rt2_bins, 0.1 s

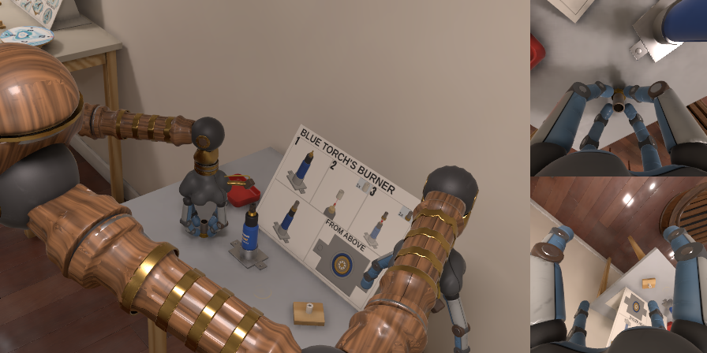R 635 -508 267, 0 0 -100, 0 100 0, 195, tips 0 -110 179, 109 0 179, 0 109 179, -109 0 179. L 630 140 30, 0 0 -100, 14 -99 0, 33, tips 0 26 178, 26 0 179, 0 -26 179, -26 0 179. Base. Camera -116 -928 1107, 54 62 -57, 78 -61 8

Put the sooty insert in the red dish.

0 128 128 128 128 128 128 0 128 128 128 128 128 128 128 128 128 128 128 128 128 128 137 128 128 128 212 128 128 128 128 128 128 128 128 128 128 128 128 128 128 128
